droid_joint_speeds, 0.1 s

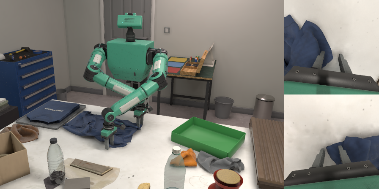R joints 81 -16 -116 86 -98 66 23, 372 208 818, -1 -1 -100, 99 -13 0, 42. L joints 82 18 -113 62 -84 64 -52, 705 134 816, -1 -1 -100, 99 -11 -1, 43. Torso joints 689. Base. Camera 1966 801 1687, -88 -32 -35, -35 94 2

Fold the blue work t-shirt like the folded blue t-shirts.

[-0.01, 0.01, -0.02, -0.02, 0.00, 0.00, -0.02, 0.67, -0.03, -0.02, 0.01, -0.06, 0.03, 0.01, -0.05, 0.67, -0.001, 0.000, 0.000, 0.00]
